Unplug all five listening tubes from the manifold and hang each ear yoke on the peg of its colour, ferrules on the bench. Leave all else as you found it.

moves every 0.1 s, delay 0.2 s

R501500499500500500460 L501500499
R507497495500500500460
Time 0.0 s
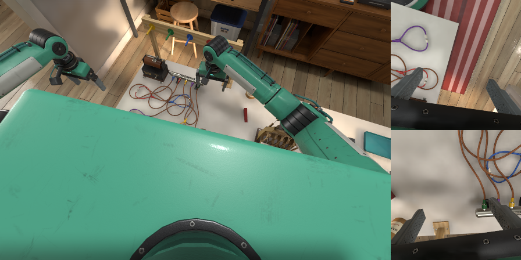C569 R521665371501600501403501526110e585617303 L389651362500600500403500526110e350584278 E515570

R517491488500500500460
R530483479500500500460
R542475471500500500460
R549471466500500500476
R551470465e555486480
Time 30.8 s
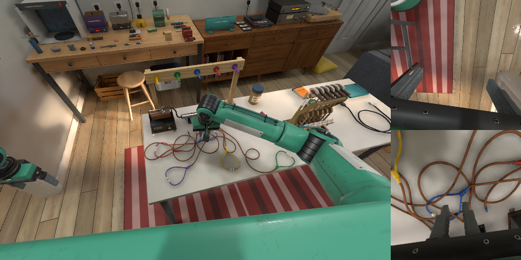C551 R516654369497598520401499489022e599610323 L354654310500600500400500490110e346588217 E494552

R549505476506498501500
R534504483504498500500
R518503491502499500500
R506502497
hold
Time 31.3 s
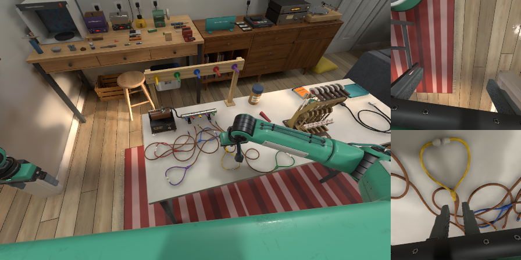C551 R540656357495595531401500484022e628607305 L353655310500600500400500490110e346588218 E494552

R501501499
hold
hold
R500510501
R499519503
R499523504
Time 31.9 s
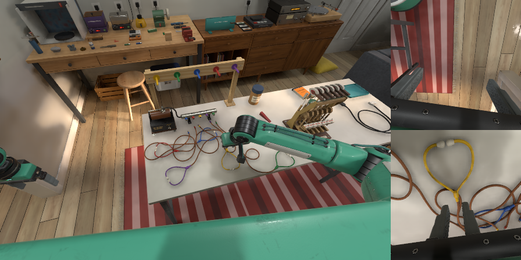C551 R541657357495595531401500485022e629606303 L353655310500600500400500490110e346588218 E494552

R499521505
R499519504
R500515503
R500508501
R501503500
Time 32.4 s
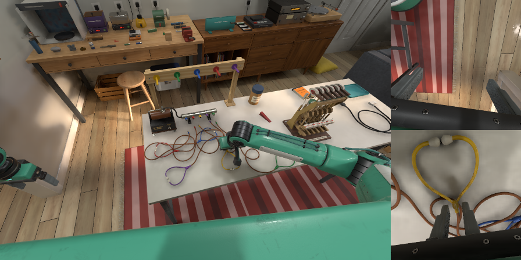C551 R540667359495595530401500484022e627610302 L353655310500600500400500490110e346588218 E494552

hold
hold
R501501499500500500478
hold
hold
hold
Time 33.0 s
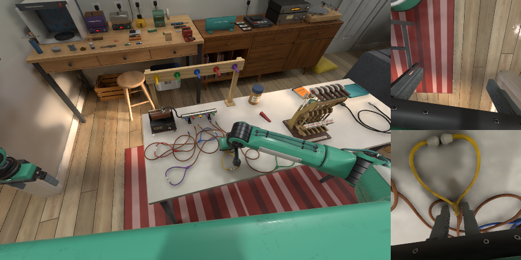C551 R540668360495595531401500484021e626611302 L353655310500600500400500490110e346588218 E494552

hold
hold
R500486500498500500500
R501471500497499499500
R503456504498492497500e504477516
R505449508500482495500e506470518
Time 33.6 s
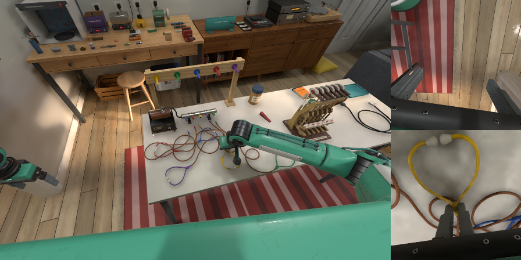C551 R540664360495596529401500484010e626610303 L353655310500600500400500490110e346588218 E494552

R507447514503471493500e509466516
R509450517507462491500e511465512
R510453520510459489500e511465510
R510455520511459488500e511467507
R510455520511458486500e510467506
